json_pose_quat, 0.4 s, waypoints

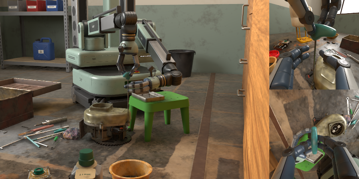R 659 -235 343, -3 -1 -100, -78 -63 3, 10, tips 0 -14 145, 12 14 146, -12 14 146. L 660 -231 276, -8 -99 -11, -100 8 0, 26, tips 0 22 146, 12 -21 147, -12 -21 147. Camera 1989 -900 585, -87 45 -21, 46 89 0
{"right": {"position": [0.659, -0.235, 0.343], "rotation": [0.009, 0.903, -0.430, -0.011], "gripper": 0.010, "thumb": [0.000, -0.014, 0.145], "index": [0.012, 0.014, 0.146], "middle": [-0.012, 0.014, 0.146]}, "left": {"position": [0.660, -0.231, 0.276], "rotation": [0.492, 0.504, -0.548, 0.452], "gripper": 0.026, "thumb": [0.000, 0.022, 0.146], "index": [0.012, -0.021, 0.147], "middle": [-0.012, -0.021, 0.147]}}

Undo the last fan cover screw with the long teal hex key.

{"right": {"position": [0.659, -0.235, 0.340], "rotation": [0.009, 0.903, -0.429, -0.011], "gripper": 0.000, "thumb": [0.000, 0.006, 0.136], "index": [0.012, -0.002, 0.139], "middle": [-0.012, -0.003, 0.140]}}
